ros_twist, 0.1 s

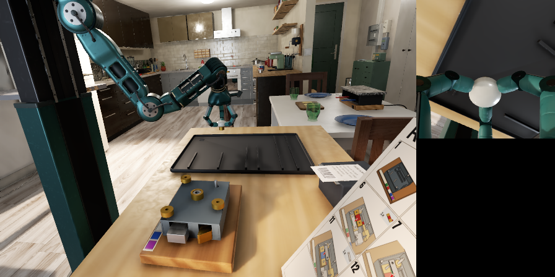R 431 256 880, 1 2 -100, 20 -98 -2, 33, tips 0 -26 135, 22 12 135, -21 12 135. Base. Camera 698 -647 1154, -32 89 -33, 95 32 -7

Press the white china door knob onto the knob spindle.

twist: {linear: {x: 0.086, y: -0.232, z: 0.043}, angular: {x: 0.07, y: -0.07, z: -0.60}}
gripper: {position: 0.019}
thumb: {thumb_x: 0.000, thumb_y: 0.000, thumb_z: 0.000}
index: {index_x: 0.000, index_y: 0.000, index_z: 0.000}
middle: {middle_x: 0.000, middle_y: 0.000, middle_z: 0.000}
cmd_vel: {linear: {x: 0.000, y: 0.000}, angular: {z: 0.00}}
